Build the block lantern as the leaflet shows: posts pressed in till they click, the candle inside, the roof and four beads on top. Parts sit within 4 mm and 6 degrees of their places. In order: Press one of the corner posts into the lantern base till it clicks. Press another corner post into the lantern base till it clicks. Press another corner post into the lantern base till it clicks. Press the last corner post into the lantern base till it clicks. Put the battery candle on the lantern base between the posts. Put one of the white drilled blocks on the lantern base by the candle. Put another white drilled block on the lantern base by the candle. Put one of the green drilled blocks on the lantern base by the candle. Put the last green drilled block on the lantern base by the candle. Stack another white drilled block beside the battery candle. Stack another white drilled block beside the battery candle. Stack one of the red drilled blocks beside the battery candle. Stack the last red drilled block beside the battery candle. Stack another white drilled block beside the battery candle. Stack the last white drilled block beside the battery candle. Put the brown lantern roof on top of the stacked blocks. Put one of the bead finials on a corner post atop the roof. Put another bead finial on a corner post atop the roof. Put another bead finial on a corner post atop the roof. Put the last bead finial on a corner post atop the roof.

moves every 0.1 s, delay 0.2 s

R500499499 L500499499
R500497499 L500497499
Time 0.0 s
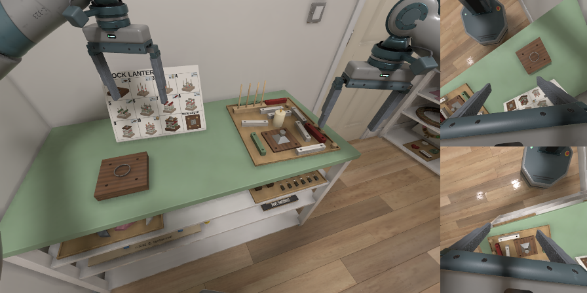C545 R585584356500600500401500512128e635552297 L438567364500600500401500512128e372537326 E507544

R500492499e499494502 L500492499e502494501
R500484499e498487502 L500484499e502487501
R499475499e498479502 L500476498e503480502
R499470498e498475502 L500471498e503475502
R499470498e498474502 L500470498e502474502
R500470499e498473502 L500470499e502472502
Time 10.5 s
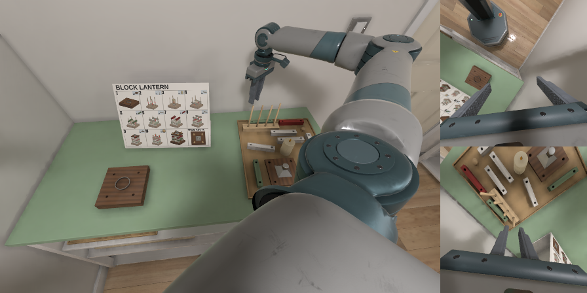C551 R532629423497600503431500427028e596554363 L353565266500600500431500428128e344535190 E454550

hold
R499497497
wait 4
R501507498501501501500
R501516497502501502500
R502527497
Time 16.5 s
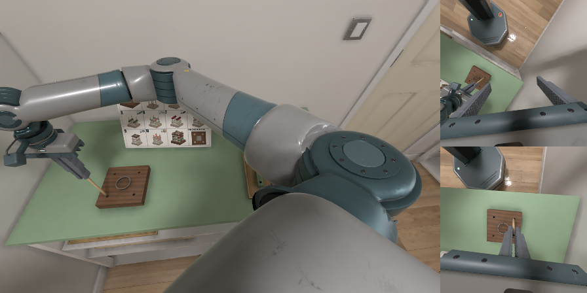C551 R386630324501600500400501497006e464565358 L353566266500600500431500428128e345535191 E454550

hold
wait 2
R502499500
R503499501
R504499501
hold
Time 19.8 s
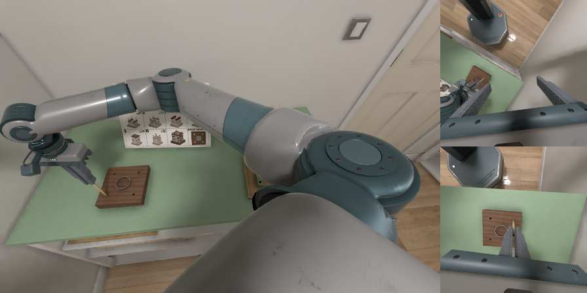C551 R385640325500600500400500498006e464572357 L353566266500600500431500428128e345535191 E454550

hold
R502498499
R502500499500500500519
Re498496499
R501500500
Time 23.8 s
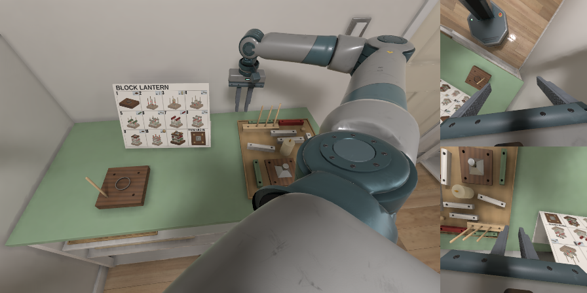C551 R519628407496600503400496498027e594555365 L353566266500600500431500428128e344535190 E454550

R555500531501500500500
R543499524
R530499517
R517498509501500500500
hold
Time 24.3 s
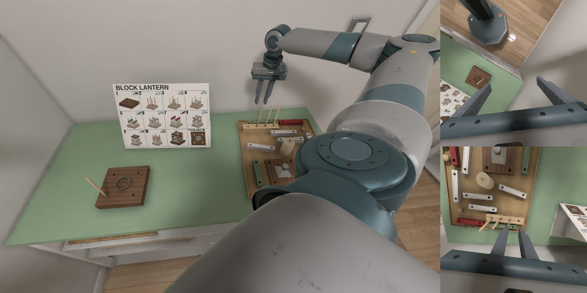C551 R540629421496600504400496498027e603552358 L353566266500600500431500428128e344535190 E454550

hold
hold
R501499499
hold
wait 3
R499498498
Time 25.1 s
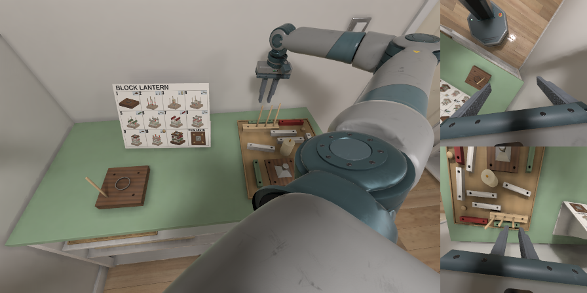C551 R544629423496600505400496498027e604552357 L353566266500600500431500428128e344535190 E454550

R498498498
hold
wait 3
R500508500
R499517501
R499528501
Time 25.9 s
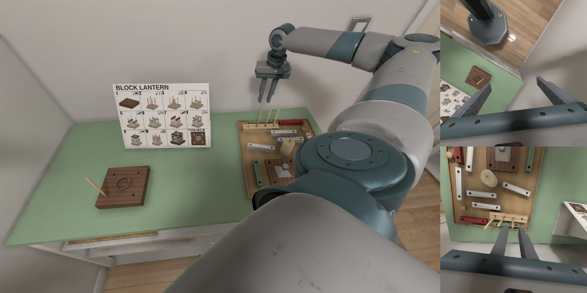C551 R543629423496600505400496498027e604552357 L353566266500600500431500428128e344535190 E454550

R499532501
R500531500
R500525499
R501515499
hold
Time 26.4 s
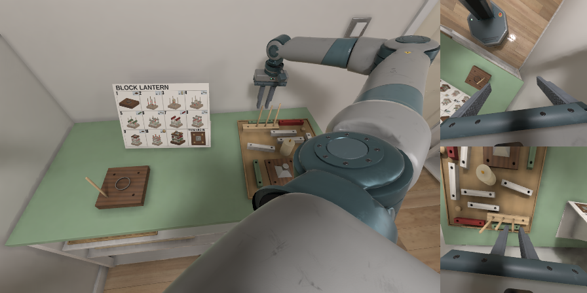C551 R543639423496600504400496498027e602554359 L353566266500600500431500428128e344535190 E454550

hold
R500499498500500501472
hold
hold
R500499499500500500500
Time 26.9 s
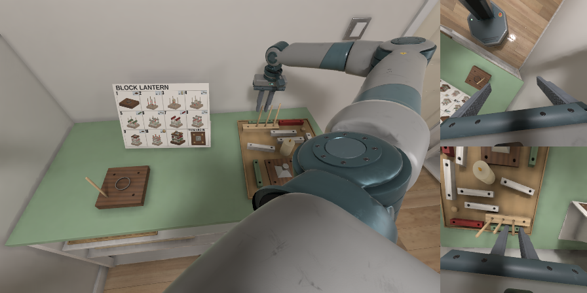C551 R543643423496600504400496498022e602554359 L353566266500600500431500428128e344535190 E454550

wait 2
R500489499
R499478498
R493464496
R485457491
R467464484500500500500
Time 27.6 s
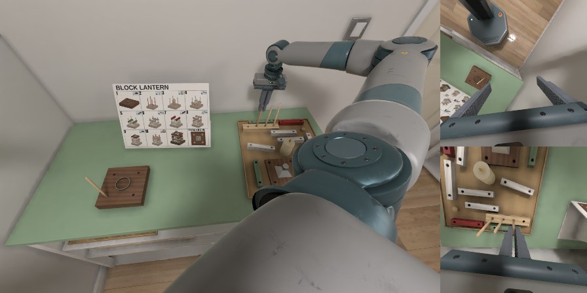C551 R543641423495600504400495498006e602554359 L353566266500600500431500428128e344535190 E454550

R452478476499500499500
R440491471
R435497469e469509523 Le501500502
R433498468
R432497468
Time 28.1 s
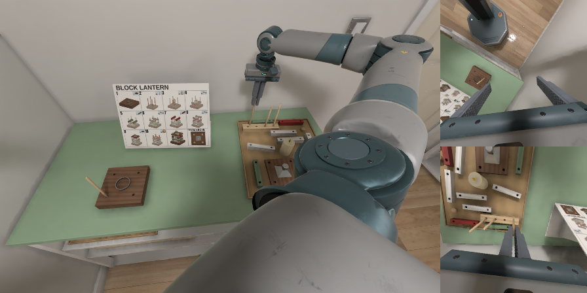C551 R530629418496600504400496498006e599554362 L352566266500600500431500428128e344535190 E454550

R430497466499500500500
R432498467
R433499468
R433498468
R433499468
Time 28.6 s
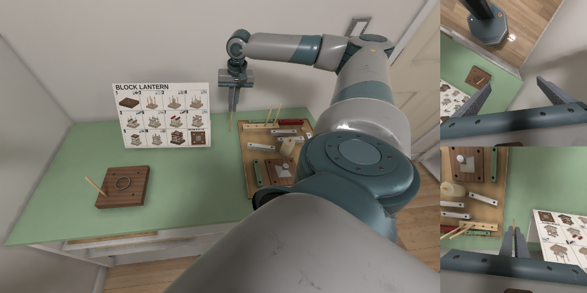C551 R504629405497600503400497499006e585557371 L353565266500600500431500428128e344534190 E454550

R433499467500499500500
R433499467
R433499468499500499500e435507517
R433498468e431504515
R433498468
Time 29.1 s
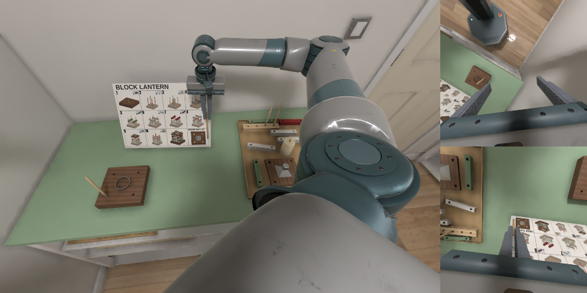C551 R478629393497600503400497498006e564561379 L353565266500600500431500428128e344534190 E454550

R434499468
R433498468
R434499468
R434499468500500500500
R434499468
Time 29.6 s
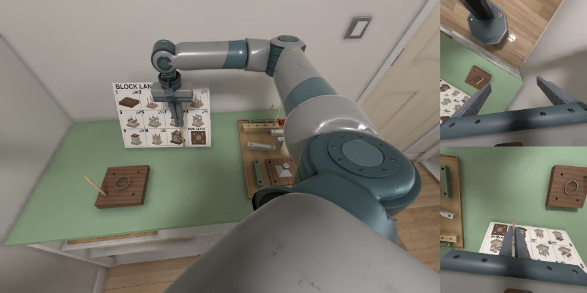C551 R451628381498600502400498498006e538562384 L353565266500600500431500428128e345534190 E454550

R433499468499500500500e426500489
R433499468e427501485
R433499468e427501481
R434499468e430501478
R434499468500499500500
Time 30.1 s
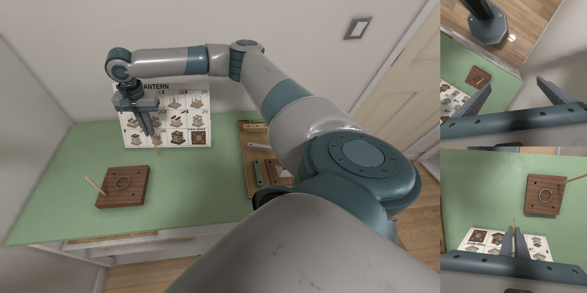C551 R425629369499600501400499499006e510564381 L353565266500600500431500428128e345534190 E454550

R434498469
R435499469
R440499471
R448500474500500501500
R463504481
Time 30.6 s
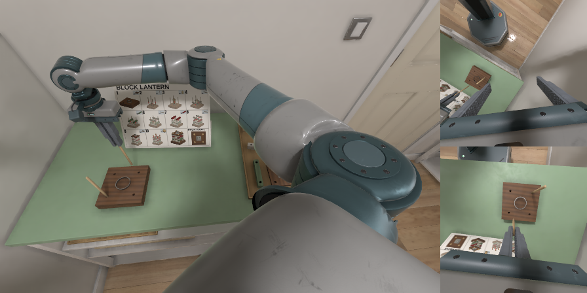C551 R399629356500600500400500498006e482564371 L353565266500600500431500428128e345534190 E454550

R477508489
R489508495
hold
hold
R501499499500500500500
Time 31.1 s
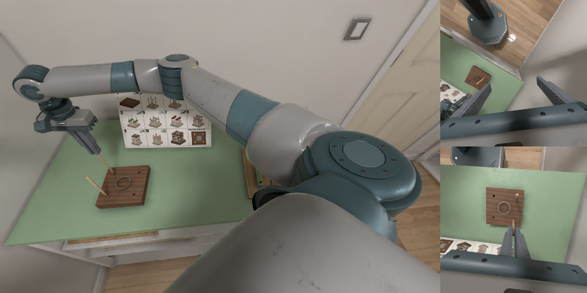C551 R384631349500600500400500498006e468565362 L353566266500600500431500428128e345534190 E454550

hold
hold
hold
hold
hold
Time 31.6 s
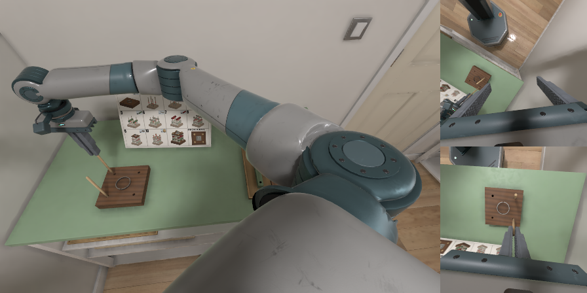C551 R383631349500600500400500498006e468566361 L353565266500600500431500428128e345534190 E454550

R502499500
R503499501
hold
hold
hold
R502499500
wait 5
R502504501
R502509502
R502512502e498503498
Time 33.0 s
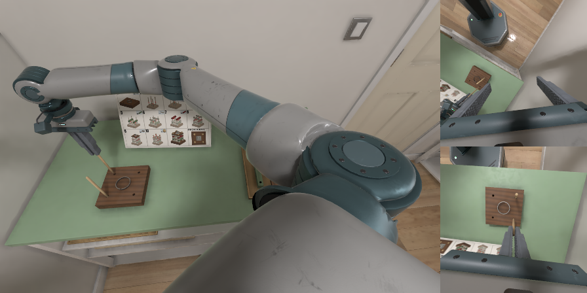C551 R383631349500600500400500498006e468566361 L353565266500600500431500428128e345534190 E454550

R501511501e497504497
R501510500
R501509500
R502512500
R502514500
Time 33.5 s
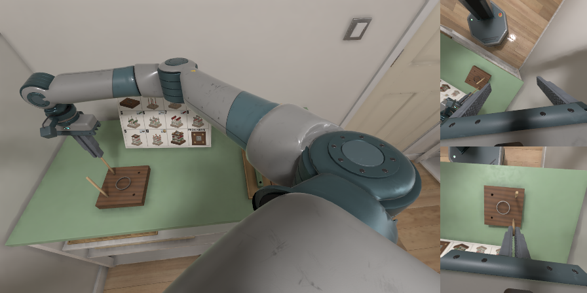C551 R383636350500600500400500498006e468567361 L353566266500600500431500428128e345535190 E454550

R502516500
R502517500
R502514500
hold
hold
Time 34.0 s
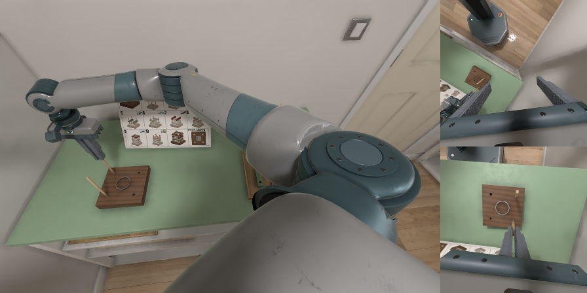C551 R383640350500600500400500498006e468570361 L353566266500600500431500428128e345535190 E454550

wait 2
R502506500
R502503500
R502500500
R502498500
R503497500
hold
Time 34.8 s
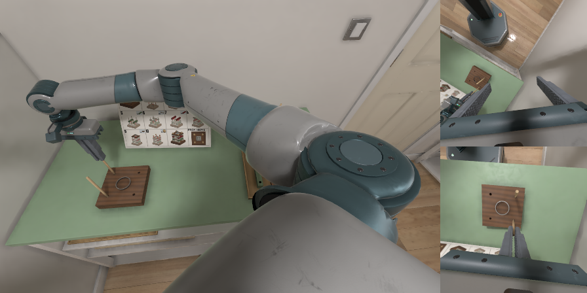C551 R383640350500600500400500498006e468570361 L353566266500600500431500428128e345535190 E454550

hold
R502497500
hold
hold
R502498500
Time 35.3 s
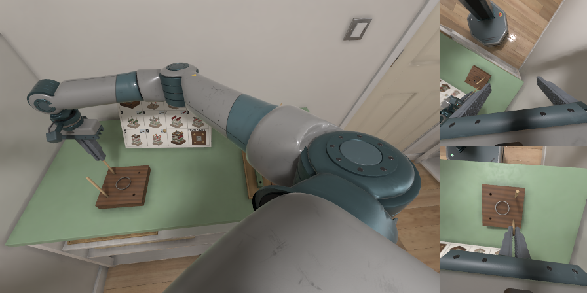C551 R384640350500600500400500498006e469570361 L353566266500600500431500428128e345535190 E454550

R502499500500500500520
hold
R502500499
hold
R501499500
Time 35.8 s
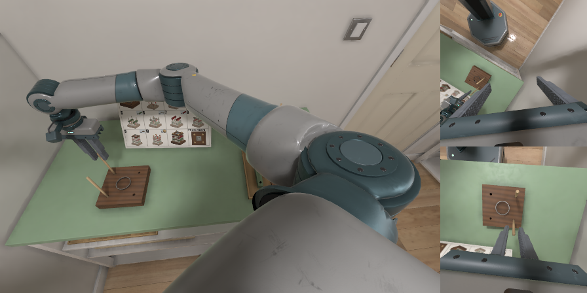C551 R383640350500600500400500498026e468570361 L353566266500600500431500428128e345535190 E454550

R501489500
R502477500
R507462502e503478506
R516454506500500500505
R534462514
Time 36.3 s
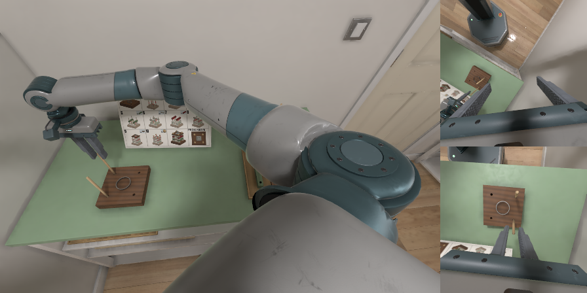C551 R384637350500600500400500498026e468569361 L353566266500600500431500428128e345535190 E454550

R552477521
R565491527500501500497
R571498529500500501500
R573500530e569502531
R574501529500500500500
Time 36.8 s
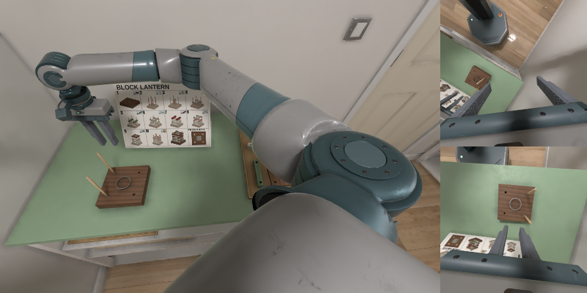C551 R399626357499600501400499498028e481563370 L353566266500600500431500428128e345535190 E454550

R574501529
R574501529
R573501530500500500500
R573501530
R573501530e572497506
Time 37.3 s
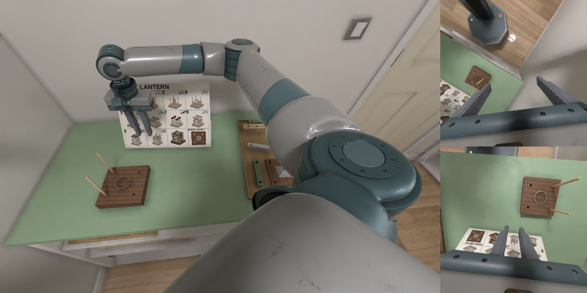C551 R427626369498600501400498498028e509563381 L353565266500600500431500428128e345534190 E454550

R573501529e572496502
R573501529501500500500e573495498
R573501529e572496494
R572500529e569494491
R572500529e568494487
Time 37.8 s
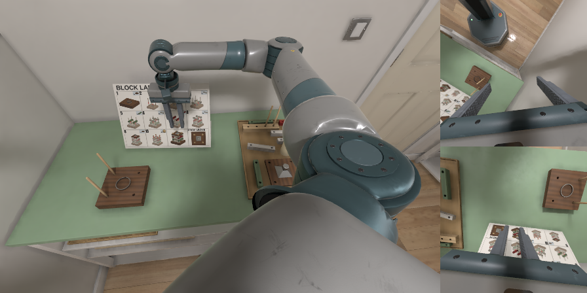C551 R455627381498600502400498498028e539563384 L353566266500600500431500428128e345535190 E454550

R572500529e566494484
R572500529e564493481
R573501529501500500500e560490479
R572500529e559490476
R572500529
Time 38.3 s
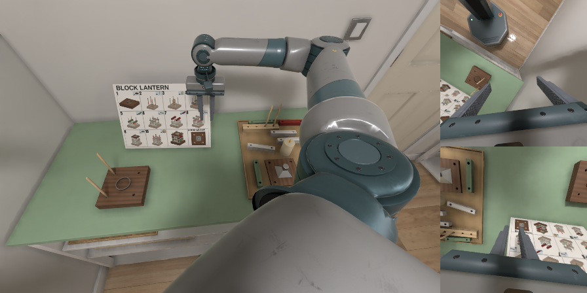C551 R483628393497600502400497498028e567560379 L353566266500600500431500428128e344535190 E454550

R572500529
R572500529501501500500
R572500529
R572500529
R572500529501500500500
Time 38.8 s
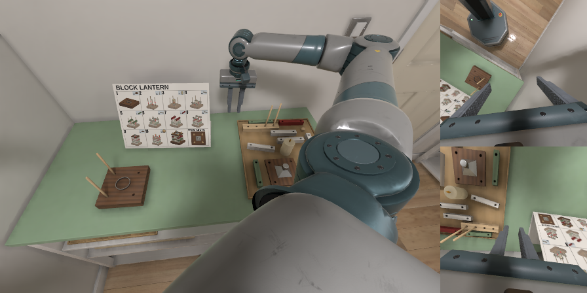C551 R511628405497600503400497498028e589556369 L353566266500600500431500428128e344535190 E454550

R572500529
R571500528501500501500
R566499526
R560499523
R546499517
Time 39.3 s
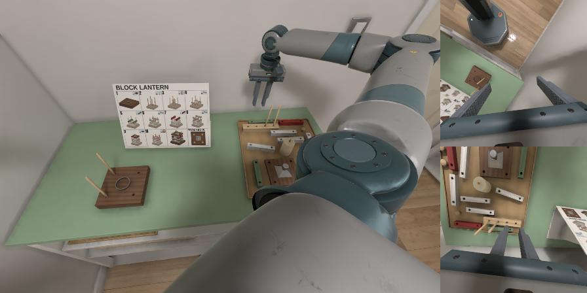C551 R539629417496600503400496498028e603552358 L353566266500600500431500428128e344535190 E454550

R533499512
R519499507
hold
hold
hold
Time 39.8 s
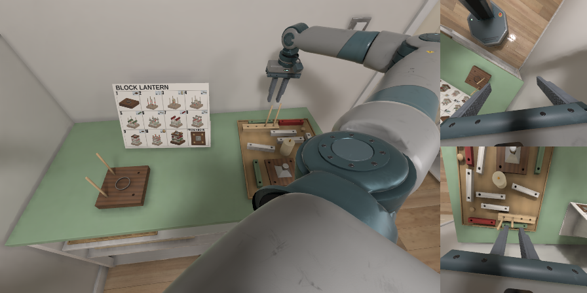C551 R554629424495600504400495498028e608550353 L352566266500600500431500428128e344535190 E454550

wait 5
R498498497
hold
hold
hold
hold
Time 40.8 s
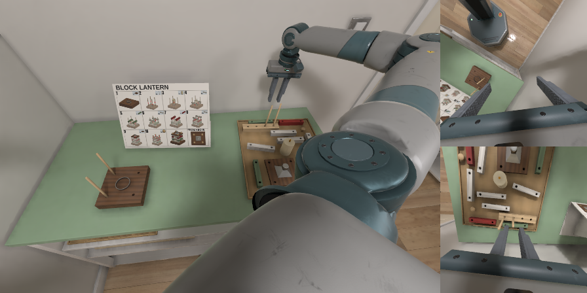C551 R554629424495600504400496498028e608550353 L353566266500600500431500428128e344535190 E454550

R499508498501500500500
R499518498502500500500
R499528498
R499533499
R500531499
R500525499
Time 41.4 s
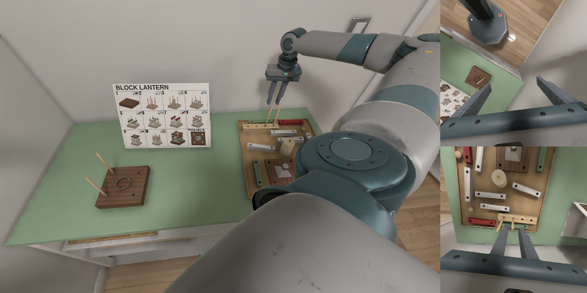C551 R554633423496600505400496498028e608550353 L353566266500600500431500428128e344535190 E454550

R500515499
hold
hold
R500499499500500500472
hold
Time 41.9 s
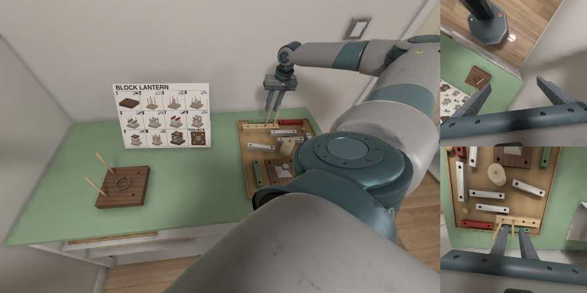C551 R554643423495600505400496498028e607552355 L353566266500600500431500428128e344535190 E454550

hold
hold
R500499498
hold
hold
R500488499
